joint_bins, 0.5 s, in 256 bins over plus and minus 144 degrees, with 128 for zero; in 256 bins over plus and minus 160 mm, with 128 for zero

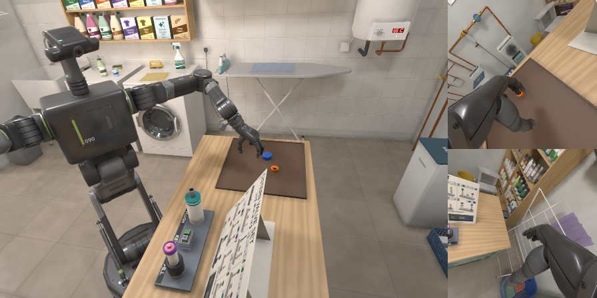R joints 113 42 -70 78 -103 97 -147, 543 -268 1320, 0 0 -100, 100 0 0, 96, tips 15 -12 123, 21 106 124, 4 106 125, -13 107 122, -28 104 102. L joints 107 100 -114 115 53 -61 56, 370 526 980, -1 1 -100, -86 -51 0, 67, tips 15 -6 124, 24 -88 126, 6 -88 126, -10 -41 66, -21 -39 60. Torso joints 348. Base. Camera 1071 -82 1654, -68 46 -57, 59 80 -6

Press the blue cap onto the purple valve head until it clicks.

128 128 128 128 128 128 128 255 128 128 128 128 128 128 128 128 128 128 128 128 128 128 128 127 131 125 113 136 140 113 177 128 128 128 128 128 128 128 128 128 128 128 128 128 128 128 129 128 128 128
